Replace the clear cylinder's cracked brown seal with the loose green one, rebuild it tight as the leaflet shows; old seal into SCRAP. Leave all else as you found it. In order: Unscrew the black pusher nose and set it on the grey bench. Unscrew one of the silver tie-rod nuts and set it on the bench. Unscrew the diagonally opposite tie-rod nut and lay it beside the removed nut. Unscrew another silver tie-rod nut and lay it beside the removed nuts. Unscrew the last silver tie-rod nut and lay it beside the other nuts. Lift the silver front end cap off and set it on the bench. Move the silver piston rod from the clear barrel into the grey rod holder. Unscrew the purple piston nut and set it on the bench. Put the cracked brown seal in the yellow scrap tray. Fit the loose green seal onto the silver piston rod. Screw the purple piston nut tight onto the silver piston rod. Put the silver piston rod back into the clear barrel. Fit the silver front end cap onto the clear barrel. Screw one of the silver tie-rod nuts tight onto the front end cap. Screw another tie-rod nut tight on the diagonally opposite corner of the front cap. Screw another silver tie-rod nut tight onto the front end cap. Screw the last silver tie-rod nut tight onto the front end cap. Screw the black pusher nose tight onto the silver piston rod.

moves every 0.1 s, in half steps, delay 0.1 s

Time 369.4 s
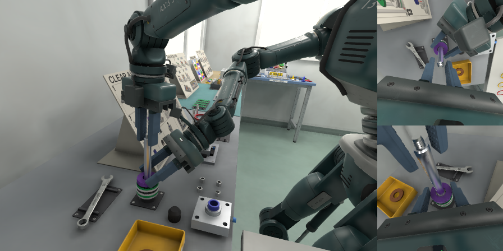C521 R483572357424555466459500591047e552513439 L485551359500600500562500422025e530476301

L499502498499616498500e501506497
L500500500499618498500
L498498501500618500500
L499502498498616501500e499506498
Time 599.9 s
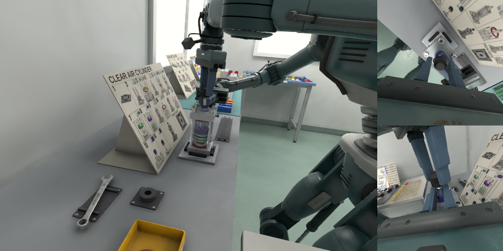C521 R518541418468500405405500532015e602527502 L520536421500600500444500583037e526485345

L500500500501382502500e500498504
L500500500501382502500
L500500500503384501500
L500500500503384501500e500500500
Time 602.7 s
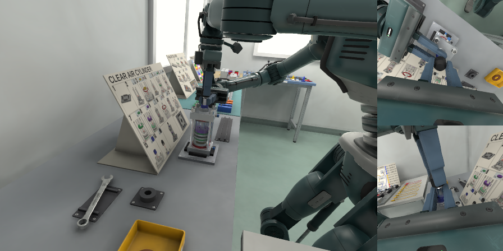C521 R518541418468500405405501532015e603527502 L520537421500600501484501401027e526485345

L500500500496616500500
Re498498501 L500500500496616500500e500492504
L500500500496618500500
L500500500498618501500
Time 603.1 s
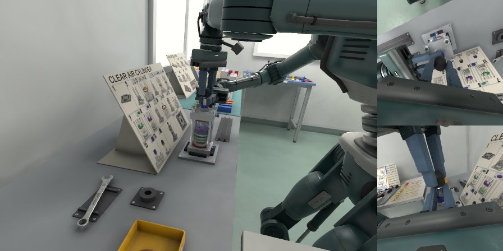C521 R518541418468500405405500532015e603527502 L521537421501600500408501460027e526485345

L500500500498618501500
L500500500498616501500
Re496498502 L500500500498616501500e501492502
L500500500498616501500
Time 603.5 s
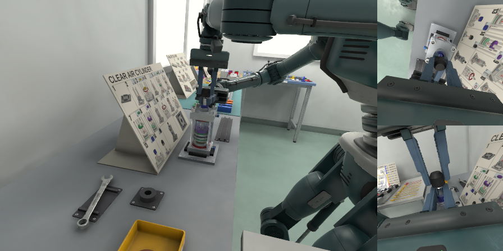C521 R518541418468500405405500532015e602527502 L520537421500600500411500547027e526485345

L500500500498618501500
L501500502498618501500
L501500502498618501500
L501500502498616501500e503496501
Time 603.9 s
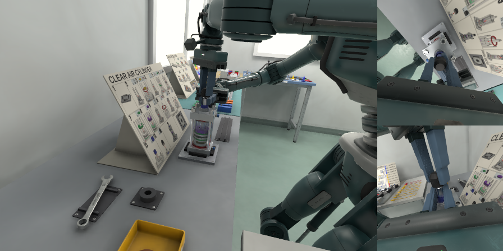C521 R518541418468500405405500532015e602527502 L520537421500600500481500598027e526486345

L500500500497616499500
L500500500497618499500
L502500499497616499500e502498504
L502500499497616499500
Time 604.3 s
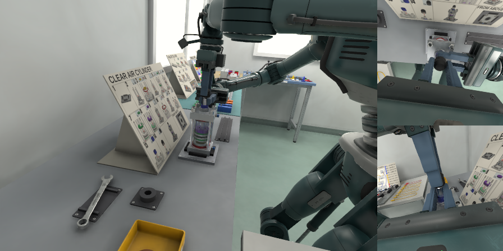C521 R518541418468500405405500532015e602527502 L520537421500600501555499583027e526485345

L500500500496618500500
L499500498496610502500e501494502
L499500498498568501500
R499498498500500500500
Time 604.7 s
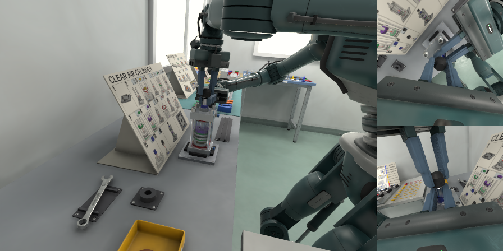C521 R518541418468500405405500532015e602527502 L521537421500600500597499523027e526485345

L500500500
hold
L500500500499500503510
L500500500499500503509
L500500500500500500500
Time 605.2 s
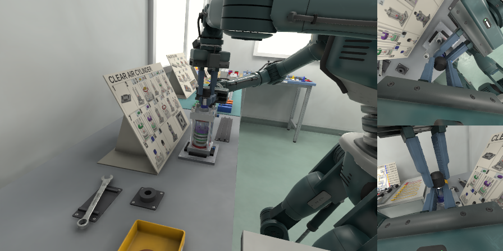C521 R518541418468500405405500532015e602526502 L521537421500600500597500523034e526485346

hold
L499500498500492500500
L499500498501450502500
L500500500501406502500
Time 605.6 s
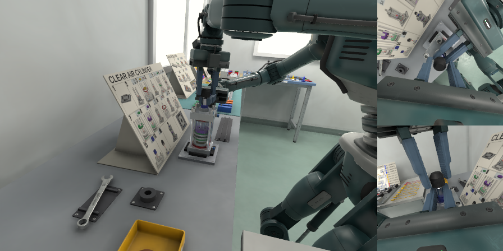C521 R518541418468501405405500532015e602526502 L520537421500600500595500530036e526485345

L500500500500388500500e502498504
L500500500503384501500
L500498500503382501500
L502498499503384501500e500498500
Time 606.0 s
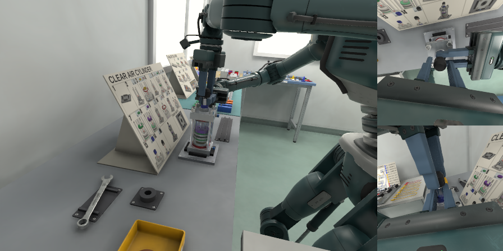C521 R518541418468501405405500532015e602527502 L520537421500600500530500596036e526485345

L501500502501384502500
L500500500501384502500
L500500500503382501500e500500500
L502500499503382501500
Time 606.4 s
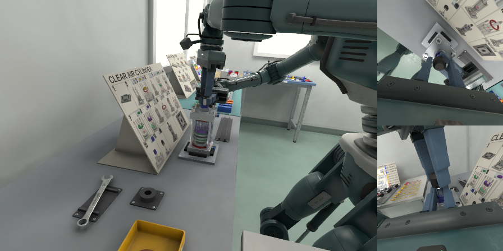C521 R518541418468501405405500532015e602527502 L520537421499600500454500589036e526485346

L502500499502384499500e501496497
L500500500502384499500
L498498501501384502500
L500500500501382502500
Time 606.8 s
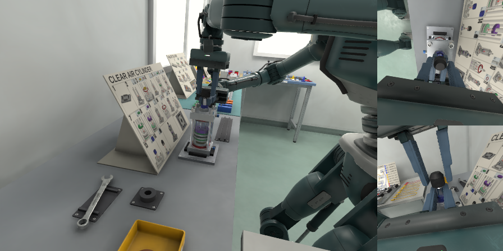C521 R518541418468501405405500532015e602527502 L520537421500600500400500508036e526485346

L502500499503382501500e500498496
L502500499503384501500
L500500500503384501500
L500500500503384501500e500500500
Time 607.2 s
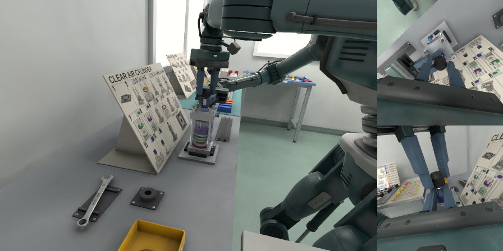C521 R518541418468501405405500532015e602527502 L520537421499600500431500428036e526485346

L500500500503382501500
L500500500503382501500
L500500500502384499500e501498502
L500500500502384499500
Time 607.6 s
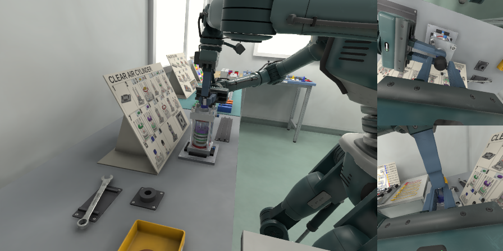C521 R518541418468501405405500532015e602527502 L520537421500600500503500400036e526485346

L500500500501384502500
L502500499501392502464
L500498500503432501500
L500500500
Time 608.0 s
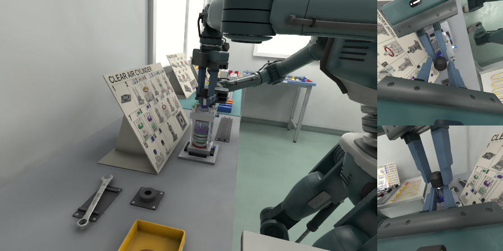C521 R518541418468501405405500532015e602527502 L520537421500600500574500433030e526486346

hold
L500500500500508500500
L500500500498550501500e498494501
L500500500498594501500
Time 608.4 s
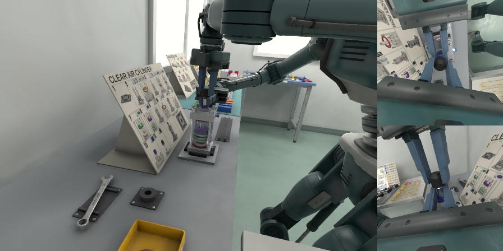C521 R518541418468501405405500532015e602527502 L521537421500600500572500431027e526486346

L500500500497614499500
L500500500497616499500e498498501
L500500500497616499500
L500500500497618499500
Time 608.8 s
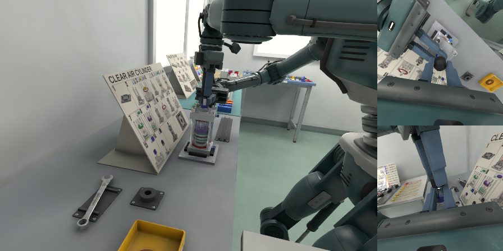C521 R518541418468500405405500532015e602527502 L521537421499600501495501400027e526486345

L500500500496618500500e500496504
L500500500496616500500
L498500501496616500500
L498500501496616500500e500496504
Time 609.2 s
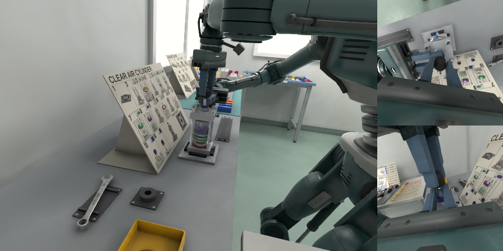C521 R518541418468500405405500532015e602527502 L521537421500600500420500441027e526486345

L498500501498618501500
L500500500498618501500
Re498500501 L500500500498618501500e501494502
L501500502498618501500
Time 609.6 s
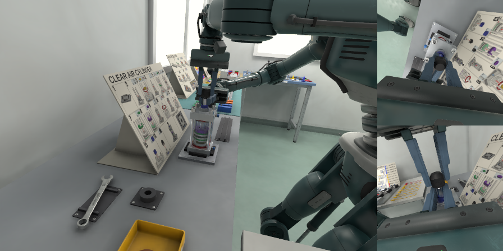C521 R518541418468500405405500532015e602527502 L520537421500600500403500526027e526485345

L501500502498618501500
L501500502498616501500
L500500500497616499500e502494499
L500500500497618499500
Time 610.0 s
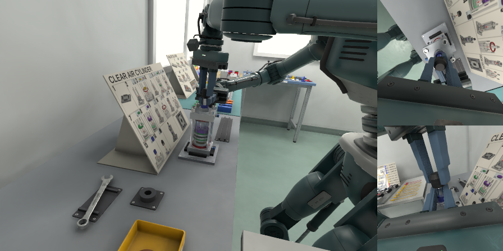C521 R518541418468500405405500532015e602527502 L520537421499600500459500591027e526485346

L500500500497618499500
L502500499497616499500
L502500499497616499500e501498502
L502500499496616500500
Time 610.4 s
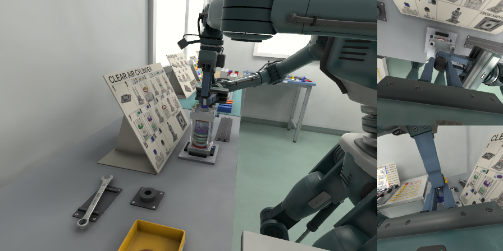C521 R518541418468500405405500532015e602527502 L520537421500600501556499583027e526485345

L500500500496618500500
L500500500496608500510e501498502
L499500498498568501509
hold
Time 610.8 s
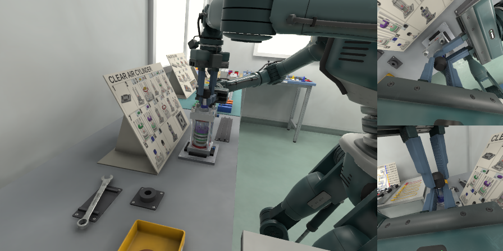C521 R518541418468501405405500532015e602526502 L520537421500600500596500527036e526485346

hold
L500500500500492500500
L500500500500450500500
L500500500501406502500e502494504
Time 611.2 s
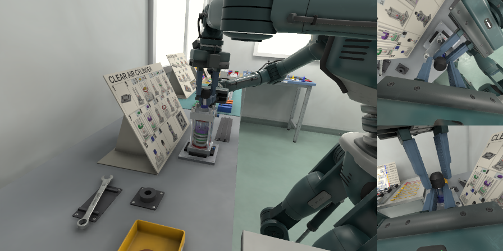C521 R518541418468501405405500532015e602526502 L520537421500600500595500530036e526485346

L500498500501386502500
L502498499503384501500
L500500500503384501500
L500500500503384501500e500500500
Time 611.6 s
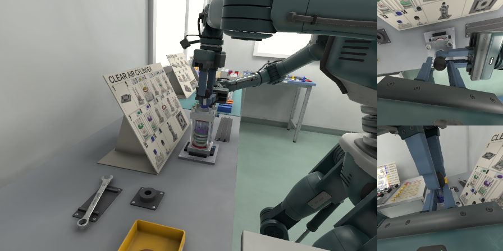C521 R518541418468501405405500532015e602526502 L520537421499600500530500596036e526486346

L501500502503384501500
L500500500503382501500e501496502
L502500499502382499500
L500500500500384500500
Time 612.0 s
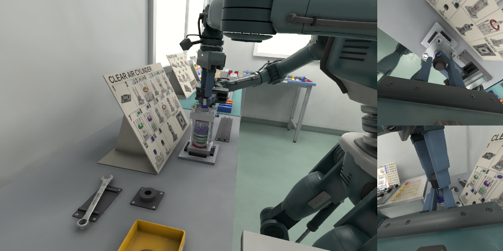C521 R518541418468501405405500532015e602526502 L520537421499600500453500588036e526485345

L500500500501384502500e501500502
L500500500503384501500
L499500498503382501500e497500499
L500500500503382501500
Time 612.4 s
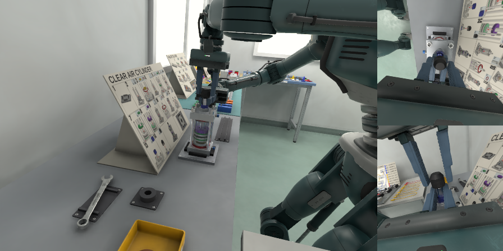C521 R518541418468501405405500532015e602526502 L520537421500600500402500519036e526486346

L500498500503384501500e498498501
L502500499502384499500
L502500499502382499500
L500500500501384502500e499498503
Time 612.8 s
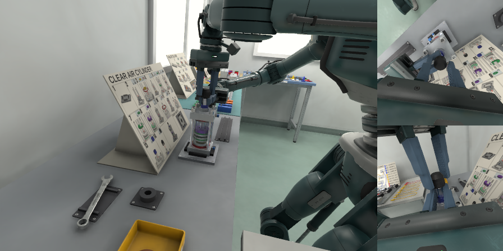C521 R518541418468501405405500532015e602526502 L520537421500600500423500436036e526486346

L500500500501384502500
L500500500503382501500e498498501
L500500500503382501500
L500498500503384501500
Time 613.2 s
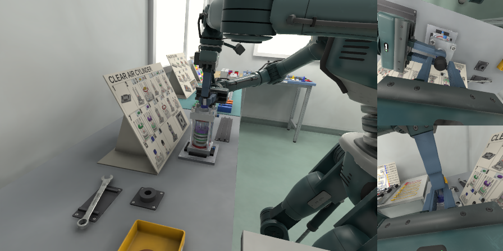C521 R518541418468501405405500532015e602526502 L520537421499600500514500401036e526486346

L502500499503384501500e498500501
L500500500503392501500
L500500500500432500500
L500500500500476500500
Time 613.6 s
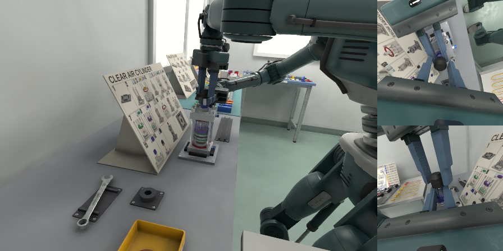C521 R518541418468501405405500532015e602526502 L520537421500600500574500433036e526486346

hold
hold
L500500500500502500464
hold
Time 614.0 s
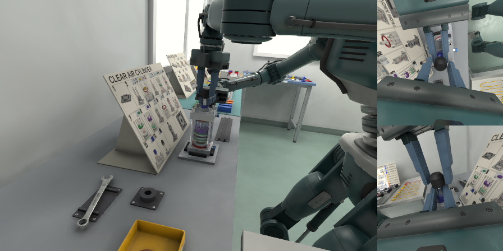C521 R518541418468501405405500532015e602526502 L520537421500600500577500436035e526486346

L502500499500500500500
L500500500
L500500500500508500500
L500500500500550500500
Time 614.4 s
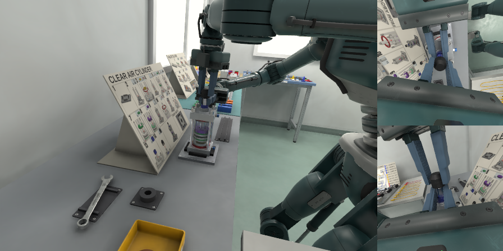C521 R518541418468501405405500532015e602527502 L520537421500600500576500435027e526486346

L500500500499594498500e498496501
L500500500497612499500
L500500500497616499500
L500500500497618499500
